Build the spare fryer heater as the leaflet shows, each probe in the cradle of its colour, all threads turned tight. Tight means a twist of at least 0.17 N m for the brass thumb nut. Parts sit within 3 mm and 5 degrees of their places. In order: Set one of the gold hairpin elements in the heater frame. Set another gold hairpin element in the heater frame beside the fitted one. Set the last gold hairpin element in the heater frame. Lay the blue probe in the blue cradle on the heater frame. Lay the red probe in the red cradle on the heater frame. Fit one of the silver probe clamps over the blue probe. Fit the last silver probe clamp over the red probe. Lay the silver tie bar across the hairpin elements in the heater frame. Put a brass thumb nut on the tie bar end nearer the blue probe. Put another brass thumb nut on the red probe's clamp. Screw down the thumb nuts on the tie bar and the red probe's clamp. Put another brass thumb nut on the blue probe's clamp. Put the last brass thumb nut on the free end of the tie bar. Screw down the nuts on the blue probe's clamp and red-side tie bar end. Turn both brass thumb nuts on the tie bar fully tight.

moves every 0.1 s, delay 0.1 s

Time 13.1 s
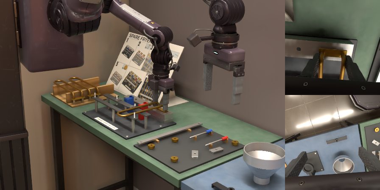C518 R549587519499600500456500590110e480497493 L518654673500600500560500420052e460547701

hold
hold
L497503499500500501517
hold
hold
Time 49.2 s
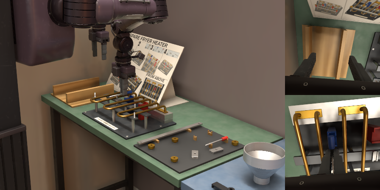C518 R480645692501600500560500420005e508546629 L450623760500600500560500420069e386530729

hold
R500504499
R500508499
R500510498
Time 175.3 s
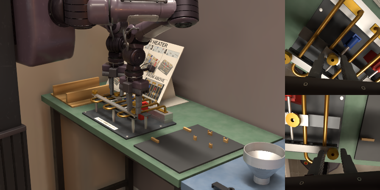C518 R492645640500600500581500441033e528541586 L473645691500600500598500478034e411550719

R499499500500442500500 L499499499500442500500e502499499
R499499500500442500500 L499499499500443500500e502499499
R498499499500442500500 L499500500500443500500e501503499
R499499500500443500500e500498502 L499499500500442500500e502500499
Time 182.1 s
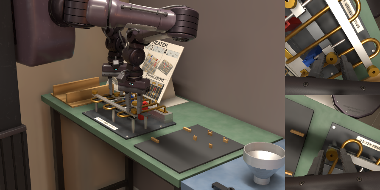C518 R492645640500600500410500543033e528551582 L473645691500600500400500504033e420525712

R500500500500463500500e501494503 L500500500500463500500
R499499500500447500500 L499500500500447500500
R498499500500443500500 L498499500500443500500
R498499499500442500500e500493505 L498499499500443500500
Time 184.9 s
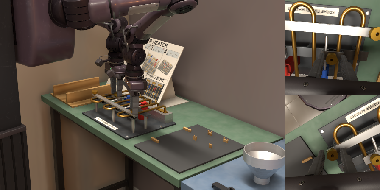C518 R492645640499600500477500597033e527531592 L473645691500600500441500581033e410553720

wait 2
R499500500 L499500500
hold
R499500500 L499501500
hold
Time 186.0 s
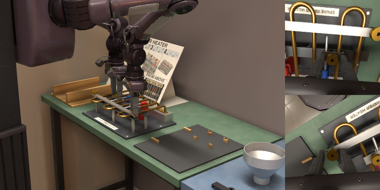C518 R492645640499600500478500598033e527531592 L473645691500600500441500581033e410553719

hold
hold
hold
R499499500500504500500 L498499500500504500500
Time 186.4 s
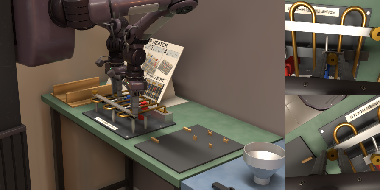C518 R492645640499600500478500598024e527531592 L473645691500600500441500581024e410553719

R499499500500525500500 L498499500500525500500
R499499500500547500500 L498499500500547500500
R499499499500556500500 L498499500500556500500e506484499
R499499499500558500500 L498499500500557500500
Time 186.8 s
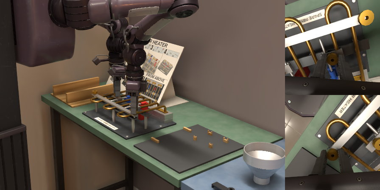C518 R492645640499600500526500596024e527534590 L473645691500600500486500599024e411551719

R499499499500558500500 L498499500500558500500
R499499499500558500500 L498499500500558500500e507485497
R499499499500558500500 L498499500500558500500
R499499499500558500500 L498499500500558500500
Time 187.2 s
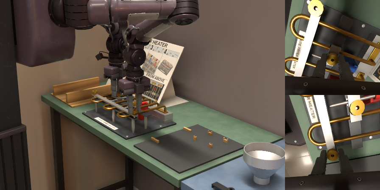C518 R492645640500600501592500540024e528539586 L473645691500600500569500573024e413544719

R498499499499558500500e500509499 L498499500500558500500e507483496
R498499499499558500500 L498499500500558500500
R498499499500558500500e500507498 L498499500500558500500
R498499499500558500500 L499499500500558500500
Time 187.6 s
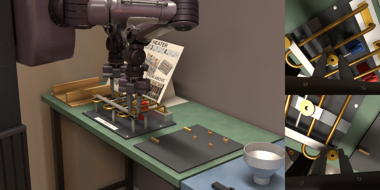C518 R492645640500600500588500453024e528543585 L473646691500600500600500492024e416536717

R498499499500557500500 L499499500500558500500e510481490
R498499499500558500500 L499499500500558500500
R498499499500558501500e499505499 L499499500500557500500
R498499499500558501500 L499499500500558499500e505491494
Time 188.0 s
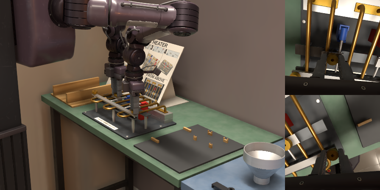C518 R492645640501600500518500402024e528547583 L473646691500600500556500417024e419528713

R498499499500558500500 L499499500500558499500e500501500
R498499499500558500500 L499498500500558500500e500504501
R498499500500557500500 L498498500500558500500e501503500
R498499500500558500500e500502502 L499498500500558499500e501501500
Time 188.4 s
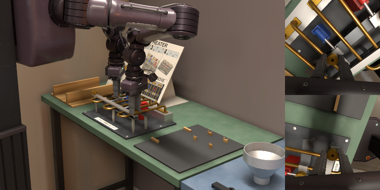C518 R492645640500600500435500424024e528549582 L473646691500600500470500405024e420527712

R498499500500558500500e500498503 L499498500500557499500e501500499
R498499500500558500500 L499498500500558500500e500500500
R498499500500558500500 L499498500500558500500e501504500
R498499500500554500500 L499498500500554500500
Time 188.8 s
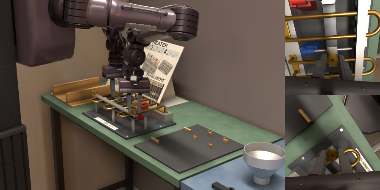C518 R492645640500600500400500504024e528550582 L473646691500600500407500464024e420526712

R498499500500533500500 L498498500500533500500
R498499500500511500500 L498498500500511500500
hold
hold
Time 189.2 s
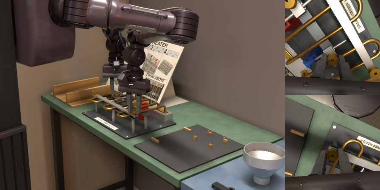C518 R492645640500600500410500543024e527552581 L473646691500600500400500504024e421525711

hold
hold
hold
L498497500
hold
hold
R499499500500500500510 L498497500500500500510
R499499500500500500509
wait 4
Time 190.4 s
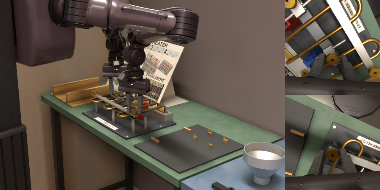C518 R492645640500600500410500543034e527552581 L473645691500600500400500504034e421524711

R499499499500487500500 L499500500500487500500
R499499499500463500500e501494503 L499500500500463500500
R498499500500447500500 L498500500500447500500
R498499501500442500500 L498500500500442500500
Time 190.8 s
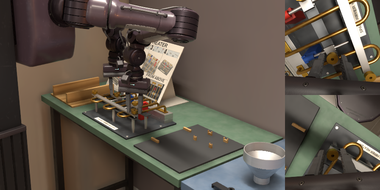C518 R492645640500600500402500518033e528551581 L473645691500600500403500477034e420527712

R499499500500442500500e500493505 L498499500500442500500
R499499500500442500500 L498499499500443500500
R499499500500442500500e501491505 L499499499500443500500
R499499499500442499500 L499500500500442500500
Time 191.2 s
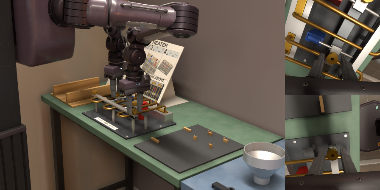C518 R492645640500600500425500434033e528548583 L473645691500600500457500410034e416535717

R499499500501442500500 L499500500501442500500
R498499500500442500500e500492505 L498499499501442500500
R499499499500443499500 L499499499500442500500
R499499500500443500500 L499499500500442500500
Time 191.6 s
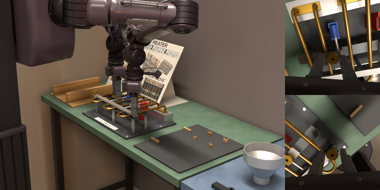C518 R492645640500600500505500400033e528544584 L473645691500600500544500410034e413543719

R499499500500442500500e500491505 L499500500500443500500
R499499500500442500500 L499500499500443500500e498511500
R499499500500442500500 L498499500501442500500e501503499
R499499500501442500500 L498498500501442500500e502499499
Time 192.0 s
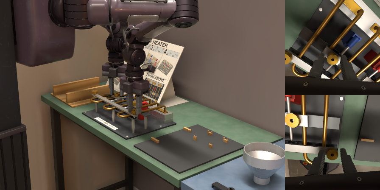C518 R492645640500600500581500441033e528541586 L473645691500600500597500478034e411550719

R499499499501442500500 L499499499500442500500e502499499
R498500499500442500500 L499500499500442500500e502499499
R499499500500442500500 L499500499500442500500e501502499
R499499500500443500500e500500502 L499499500500443500500e502500499
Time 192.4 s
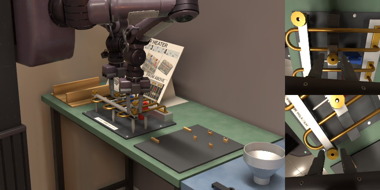C518 R492645640500600501596500527033e528536588 L473645691500600500578500563034e411549719

R499499500500442500500 L499499500500442500500e501502499
R499500499500442500500e500503500 L499499499500442500500e502499499
R499499500500443500500 L498499500500442500500
R499499499500443500500 L498499500500443500500e497511500
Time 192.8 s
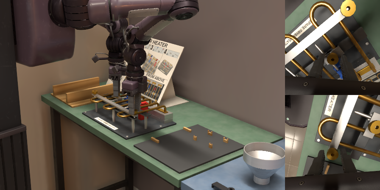C518 R492645640499600500539500592033e528536588 L473645691500600500500500600034e411549719

R499499500501455499500 L498500500500456500500
R498500500500479500500 L499500500500479500500
R499499500500495500500
hold
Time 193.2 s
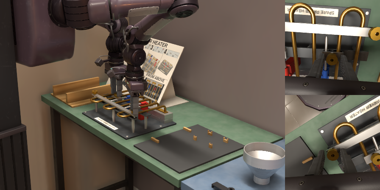C518 R492645640499600500478500598033e527534590 L473645691500600500441500581034e410553719

hold
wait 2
L499500499
hold
hold
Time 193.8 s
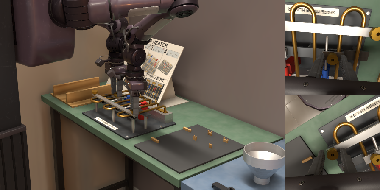C518 R492645640499600500478500598033e527534590 L473645690500600500441500581034e410553719

hold
R499499499500500500467 L499499500500500500466
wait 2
R498500500
hold
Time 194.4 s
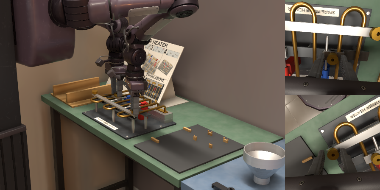C518 R492645640499600500478500598033e527534589 L473645691499600500441500581034e410553719

hold
hold
hold
R499500499500514500500 L499500499500513499500
R499500499500537500500 L499500499500537499500e503490500
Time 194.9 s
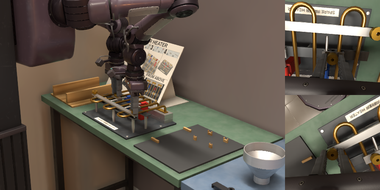C518 R492645640499600500478500598023e527534590 L473645691499600500441500581024e410553719

R499500499500553500500 L499500499500553500500
R499500499500558500500 L499500499500557500500
R499499499500558500500 L499499499500557500500e506485498
R499499499500558500500 L499499499500557500500
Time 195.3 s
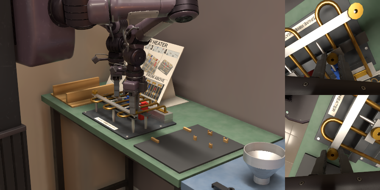C518 R492645640500600500547500588023e528538587 L473645691500600500508500600024e412548719

R499499499500558500500 L499499499500557500500
R499499499500558500500e500508497 L499499499500558500500e508484497
R499499499500558501500 L499499499500558500500
R499499499500558501500 L499499499500558500500
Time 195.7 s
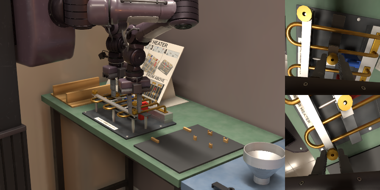C518 R492645640500600500598500518023e528542585 L473645691500600500583500556024e414541718

R499499499500558500500e500508499 L499499499500558500500e509483494
R499499499500557500500 L499499499500557500500
R499499499500558500500 L499499499500557500500
R499499499500558500500e499506499 L499499499500558500500e509483490
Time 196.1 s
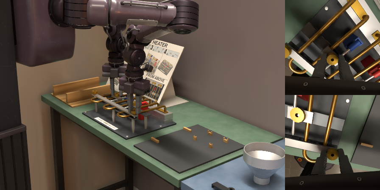C518 R492645640500600500576500435023e528546583 L473645691500600500596500471024e417533716

R499499499500558500500 L498499499500558500500
R499499499500558500500 L498499499500557500500e506490493
R499499499500558500500 L498499499500557500500e502499498
R499499499500558500500 L498499499500558500500e501500499
